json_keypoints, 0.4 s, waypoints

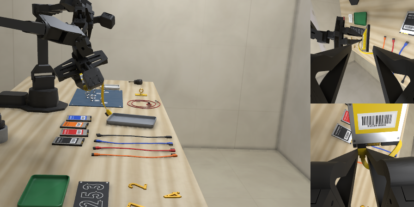R 319 -97 221, 6 61 -79, 85 38 36, 13. L 280 40 330, 6 -76 -65, 0 65 -76, 37. Camera 478 -1294 468, 5 97 -23, 100 -3 6
{"right": {"points": [312.4, -170.1, 315.4, 304.9, -102.9, 214.9, 333.0, -90.3, 226.6]}, "left": {"points": [273.4, 131.7, 407.5, 280.3, 58.7, 308.4, 280.3, 22.1, 351.5]}}

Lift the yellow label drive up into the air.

{"right": {"points": [312.3, -170.0, 315.4, 309.1, -101.0, 216.6, 328.7, -92.2, 224.8]}, "left": {"points": [272.8, 127.5, 394.9, 282.3, 52.3, 297.7, 281.4, 16.7, 341.6]}}
